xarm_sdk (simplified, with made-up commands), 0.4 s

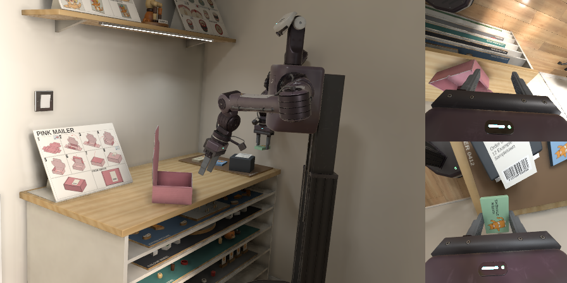R 59 -580 131, 0 1 -100, 74 -68 -1, 54. L 390 250 180, 34 -8 -94, 40 92 6, 70. Base. Camera 423 1802 569, -3 -98 -18, -100 2 7
right.set_servo_cartesian([59.0, -580.0, 130.9, -179.6, -0.1, 47.4])
right.set_gripper_position(415)
left.set_servo_cartesian([390.0, 249.8, 180.4, 176.1, 20.0, 155.3])
left.set_gripper_position(544)
base.move(0.0, 0.0, 0.0)

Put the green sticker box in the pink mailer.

right.set_servo_cartesian([153.7, -553.3, 135.2, -174.2, -0.5, 27.6])
right.set_gripper_position(387)
left.set_servo_cartesian([390.4, 249.9, 180.2, 176.1, 20.0, 155.3])
base.move(0.0, 0.1, 0.0)
